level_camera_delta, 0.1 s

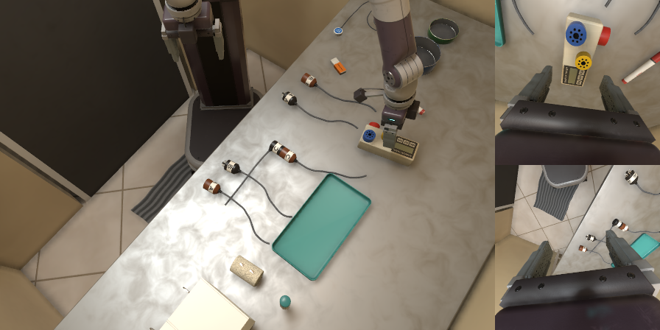R -165 655 588, 0 100 0, 100 0 0, 94. L 318 868 488, 18 98 -9, 44 0 90, 84. Camera 975, -7 91 42, 100 8 0

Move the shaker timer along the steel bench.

R500500500500500500500 L501502499
